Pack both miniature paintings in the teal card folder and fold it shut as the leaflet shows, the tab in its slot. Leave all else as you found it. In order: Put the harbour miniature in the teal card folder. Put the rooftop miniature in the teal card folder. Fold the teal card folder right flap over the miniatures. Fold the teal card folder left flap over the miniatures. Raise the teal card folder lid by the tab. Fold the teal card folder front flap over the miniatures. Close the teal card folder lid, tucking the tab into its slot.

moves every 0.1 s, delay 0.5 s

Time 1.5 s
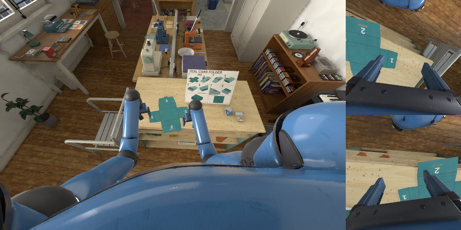C560 R533699344500600500402500479094e548653267 L447679347500600500402500479094e445646271

hold
B502501497
B506503490
B511506480
B517508471
B523510463
B527512456
B530514450
B533515446
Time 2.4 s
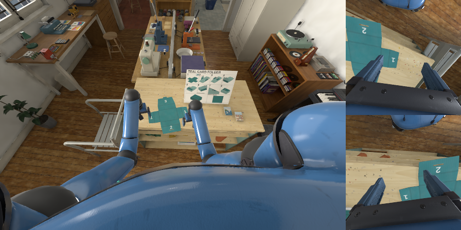C560 R532699345500600500402500479094e547653268 L446679347500600501402500479094e445646271

B534515443
B534515442
B533514444
B532514447
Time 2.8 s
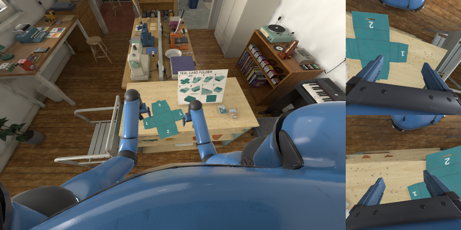C560 R533699345500600500402500479094e548653267 L447679347500600500402500479094e446646268

B529513452
B525511458
B520509465
B515508473
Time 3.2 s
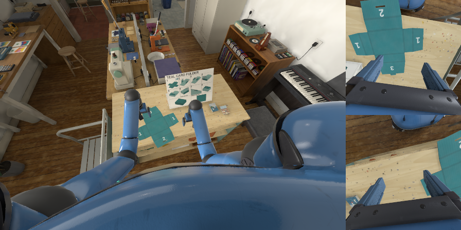C560 R533699345500600500402500479094e548653266 L447679347500600500402500479094e446646268

B510505483
B504502493
hold
hold
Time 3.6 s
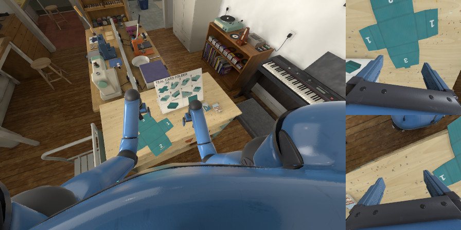C560 R533699344500600500402500479094e548653266 L447679346500600500402500479094e446646268

hold
L500500500
hold
hold
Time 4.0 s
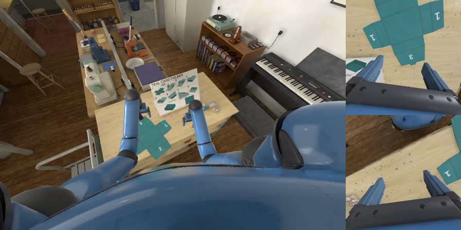C560 R533699344500600500402500479094e548653266 L447679347500600500402500479094e445646270

hold
hold
hold
R500502500 L500501500
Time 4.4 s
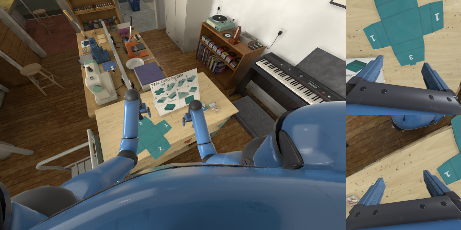C560 R533699345500600500402500479094e548653267 L447679347500600500402500479094e445646271

R500508500e500508500 L500508500e500508500
R500515500e500517500 L500516500e500517500
R500518500e500520500 L500518500e500520500
R500514500e500515500 L500513500e500515501
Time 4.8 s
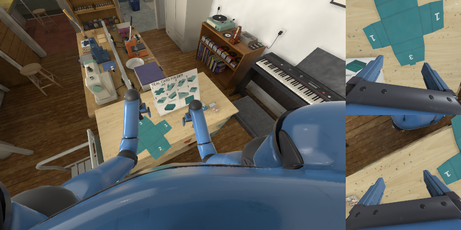C560 R533699345500600500402500479094e548653267 L447679347500600500402500479094e445646271

R500506500e500507500 L500506500e500507500
hold
hold
hold
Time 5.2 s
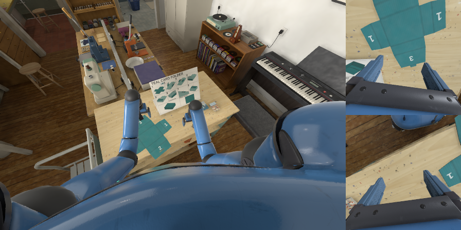C560 R533700345500600500402500479094e548652267 L447679347500600500402500479094e445645271

hold
R509502514502498501486
R520504529504496501500
R527505539505495502500
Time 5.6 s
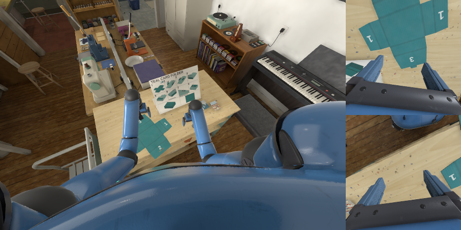C560 R533699345500600500402500479094e548653267 L447679347500600500402500479094e445646271

R531505546506495502500
R534506550507494502500
R534506550508494502500
R534505549508494502500
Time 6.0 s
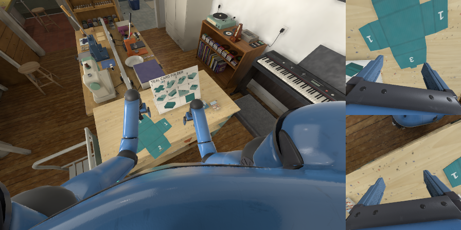C560 R536700349499600502403500477094e548653269 L447679347500600500402500479094e445646271

R533505549507494502500
R533505548507494502500
R531504546507494502500
R525503537506495501500
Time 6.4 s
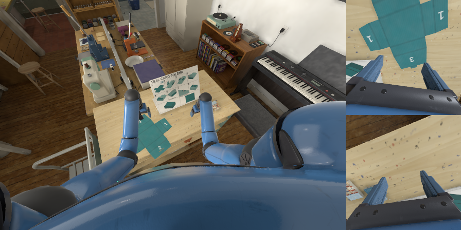C560 R547702367495599509405498469080e550650281 L447679347500600500402500479094e445646271

R517502526505497501500
R508501513
hold
R500499499
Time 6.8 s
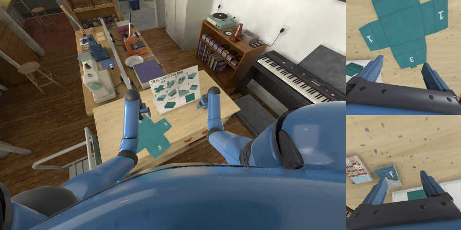C560 R562705388490598519408499460080e556643298 L447679347500600500402500479094e445646271

hold
R500502500500500499496
R501514501500499499500
R502525502500498500500
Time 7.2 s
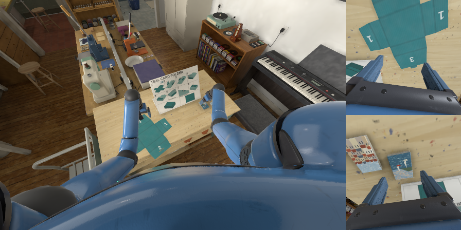C560 R570706400487596524410499456080e561636309 L447679347500600500402500479094e445646271

R502527501
R501522501
R500513500
hold
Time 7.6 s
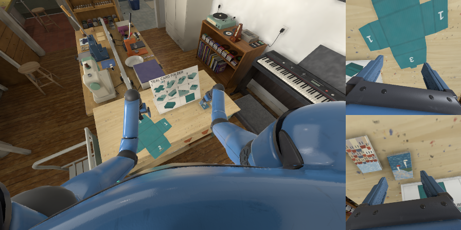C560 R570707400488596525410500455080e561636309 L447679347500600500402500479094e445646271

hold
R500499499500500500476
hold
hold
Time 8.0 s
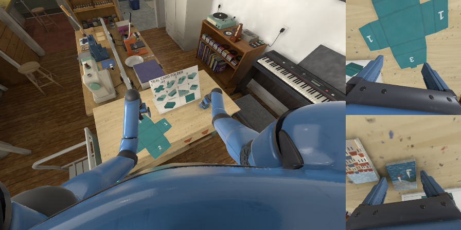C560 R571718401487596524411500454080e562632314 L447679347500600500402500479094e445646271

hold
hold
hold
R498482499500500499490 L496504494501498500460
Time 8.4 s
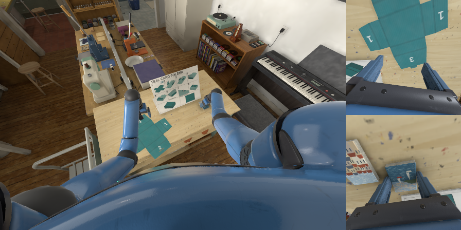C560 R571719401487596524411500454059e562632314 L447679347500600500402500479094e445646271

R493465496 L492507488502497500460
R476466485500499500500 L488510482501496500460
R459477474500497501500 L485512478499495500460
R449489468500497500500 L483514476499494500460
R446497468500497500500 L482514475499493500460
R445500468500496501500 L483515475499493500460
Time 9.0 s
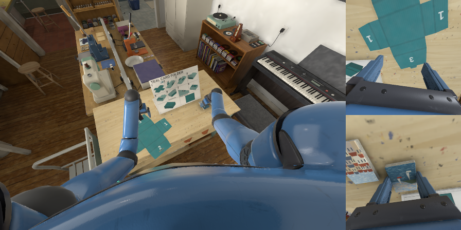C560 R571716400488596524411500454059e562634312 L446680346500600501403500477094e445646269

R446501467500496501500 L483516475500494500469
R446501467500497500500 L483516475500494500500
R446500467499497500500 L483515475500493500500
R446500467499497501500 L483515474500493500500
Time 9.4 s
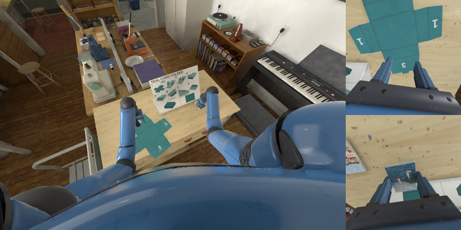C560 R555705391488596524412501452059e554644298 L440685337500600501405500470045e443650260

R446501467500497501500 L482515474500494500500
R447501467500496501500 L482515475500494501500
R447500468500496501500 L483515475499493501500
R446500468500497501500 L483515475499493500500
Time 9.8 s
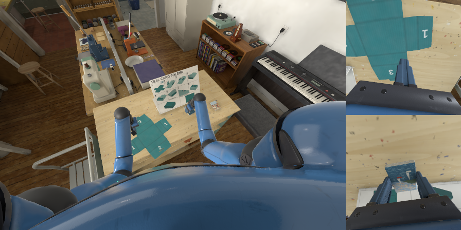C560 R535705378487596524415501448059e547650283 L433691327500600500408500462000e442653248

R446500468499497500500 L483515475500494500500
R447500468499497500500 L483515475500494500500
R447501468500496501500 L483515476500494501500
R447503468500496501500 L485513479500495501500
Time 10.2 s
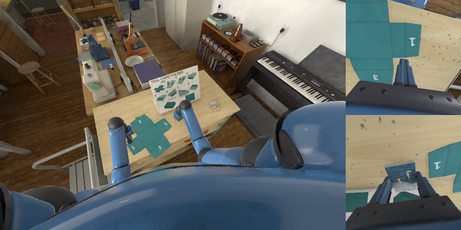C560 R508705362485596523418501443059e544652274 L424699314500600501413501451000e443654238

R451506471500497501500 L488510483500495500500
R466516480 L491508487500496500500
R483523490 L494506490
R494516496 L497503495500499501500
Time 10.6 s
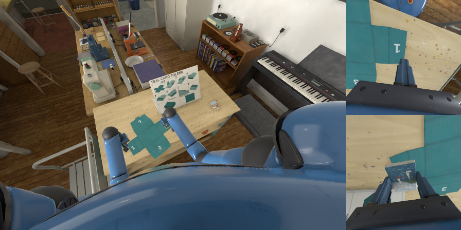C560 R484705348485596522420501440059e540652270 L416706303501600500418501443000e446654229

R499505499
R500500500500499500500
hold
hold
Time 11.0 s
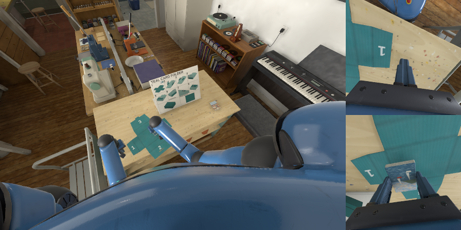C560 R464709336483596522423501437059e534651270 L411711295501600500423501437000e449653225

R500504500
R501509500499500500500
R501510501
R500509501500500500510
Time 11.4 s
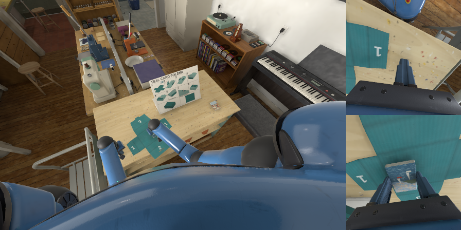C560 R462714335483596522423501436059e533651270 L410712294500600500423500436000e449653224

R500505500500500500509
R500501500
hold
hold
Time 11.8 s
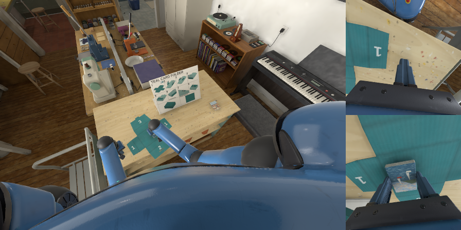C560 R462716335483596521423500436059e533651271 L410712294500600500423500436000e450653224

hold
hold
hold
R502483500
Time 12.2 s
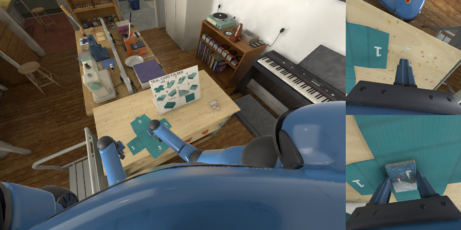C560 R462718335483596521423500436067e532651271 L410712294500600500423500436000e450653224

R507467503500501500520
R523468511500502501500
R540478519501502501500
R550489523501502501500
R553497525501503500500
R554500526502503500500
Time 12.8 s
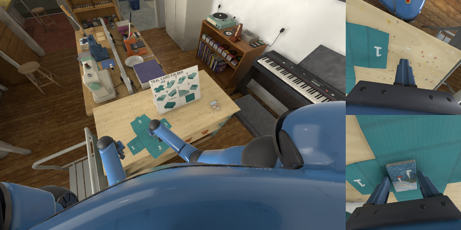C560 R463715335483596521423500436068e533651271 L410712294500600500423500436000e450653224

R553501526502503501500
R553500525502503501500
R554500525502503500500
R553500526501503500500
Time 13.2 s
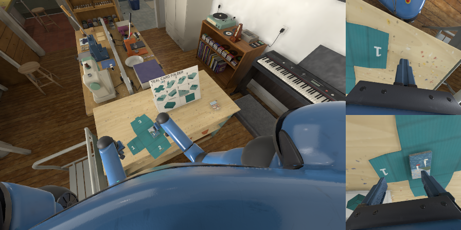C560 R478705342482596522421499438088e540653268 L410712294500600500423500436000e450653224

R553500526501503500500
R554500526502503500500
R554501526502503500500
R554500526502503500500
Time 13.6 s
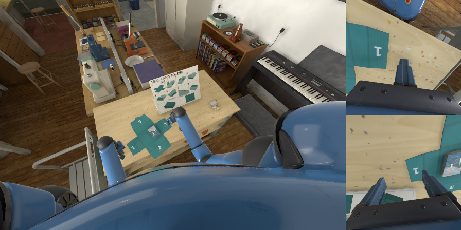C560 R499705352481595525419499441088e545653266 L410712294500600500423500436000e450653224

R553500525502503500500
R553500525501503500500
R554500526501503500500
R553500526502503501500
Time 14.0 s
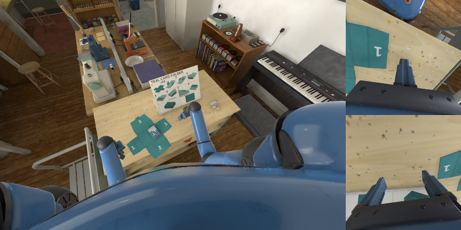C560 R525705365481594528417500445088e548653270 L410712294500600500423500436000e450653224

R553500525502503501500
R553499525502503500500
R553499525501503500500
R550499524501503500500
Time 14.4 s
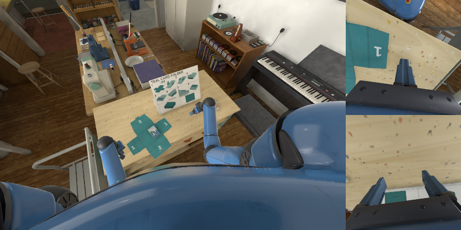C560 R549706376481593530414500448088e552651279 L410712294500600500423500436000e450653224

R545499521501502500500
R534500515501502500500
R523499510
R511499505
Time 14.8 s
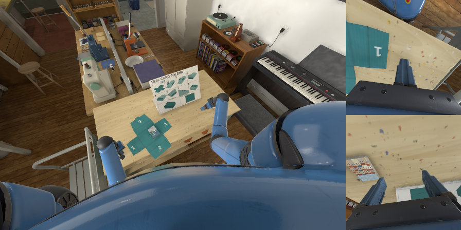C560 R573706388481592534412500452088e561646292 L410712294500600500423500436000e450653224

hold
hold
hold
R500500500
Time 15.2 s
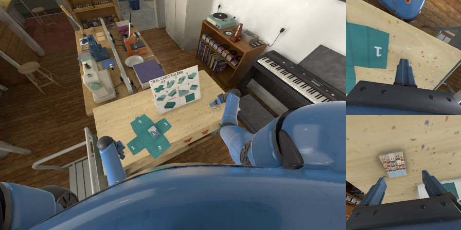C560 R593706397481592535411499455088e571637304 L410712294500600500423500436000e449653224

R501508501501500500488
R502521501
R502527501
R501526501
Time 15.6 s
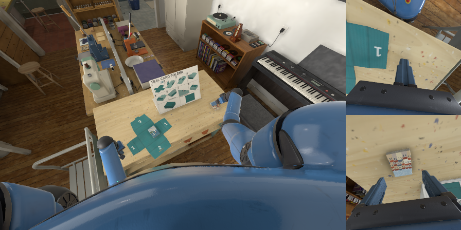C560 R596706398482592536410500455088e573635307 L410712294500600500423500436000e450653224

R500518500
R500508499
hold
hold
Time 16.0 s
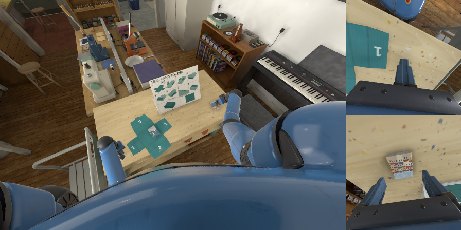C560 R596710399482591536410500455088e574634308 L410712294500600500423500436000e450653224

R500499500500500500476
hold
hold
hold
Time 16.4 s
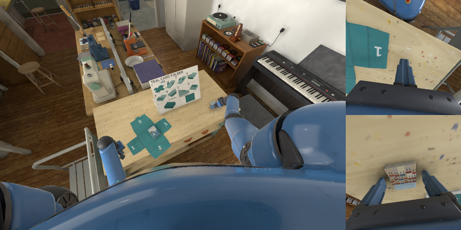C560 R596719399482591536410500455082e576630312 L410712294500600500423500436000e450653224

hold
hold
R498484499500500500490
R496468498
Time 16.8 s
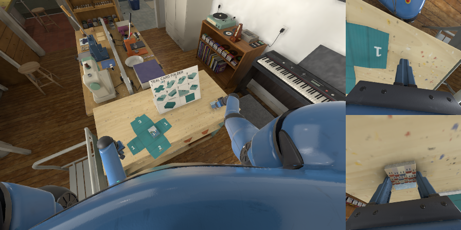C560 R596718399482591537410500455059e576629312 L410712294500600500423500436000e450653224

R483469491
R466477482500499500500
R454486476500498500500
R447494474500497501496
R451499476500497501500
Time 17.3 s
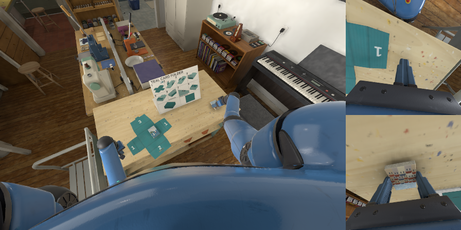C560 R596713398482591537410500456059e575632310 L410712294500600500423500436000e449653224

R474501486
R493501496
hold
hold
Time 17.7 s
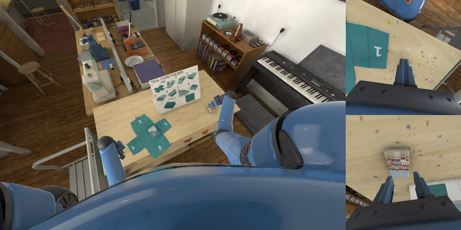C560 R580704391482591536411501454049e565643296 L410712294500600500423500436000e450653224

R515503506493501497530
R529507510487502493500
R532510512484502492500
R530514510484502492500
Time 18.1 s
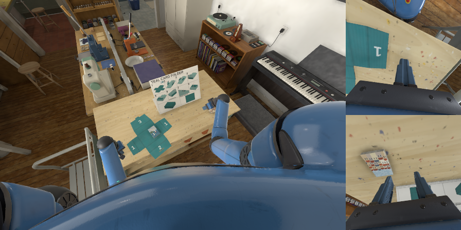C560 R571705386481591536412500452052e559648288 L410712294500600500423500436000e450653224

R520516507490502495500
R509519503497501498500
R503520500
R501519499
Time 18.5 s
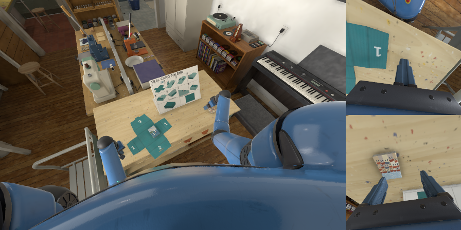C560 R579707389487596524411500454082e562644296 L410712294500600500423500436000e450653225

R500511500
hold
R500500500
R500500500500500500470
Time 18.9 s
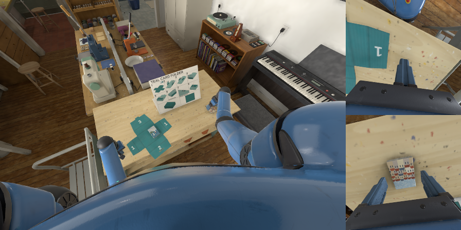C560 R586715391493599512410499456082e567634310 L410712294500600500423500436000e449653224

hold
hold
hold
hold
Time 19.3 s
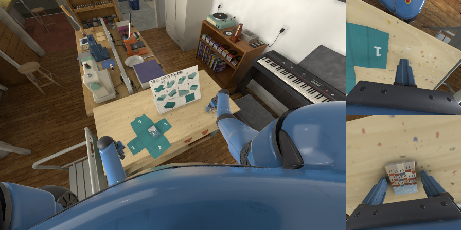C560 R586719391494599512410500456082e568632313 L410712294500600500423500436000e450653224

hold
hold
hold
hold
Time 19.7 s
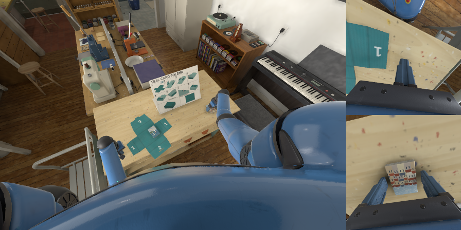C560 R586719391494599512410500456082e568632313 L410712294500600500423500436000e450653224

R500500499500500500490
hold
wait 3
R498482499
R493465497
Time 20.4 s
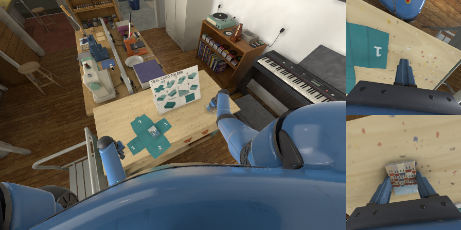C560 R586719391494599512410500456059e567632313 L410712294500600500423500436000e450653224

R476467488500499500500
R457477479500497500500
R447488474500497500500
R444497473500497500500
R444501472499497501500
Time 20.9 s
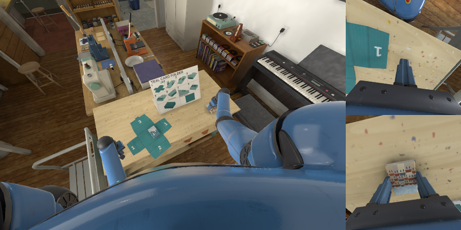C560 R585714391494599512410500456059e567634311 L410712294500600500423500436000e449653224

R444501472499497501500
R444500473500497500500
R444500472500497500500 L501499500
R443500471500497501500
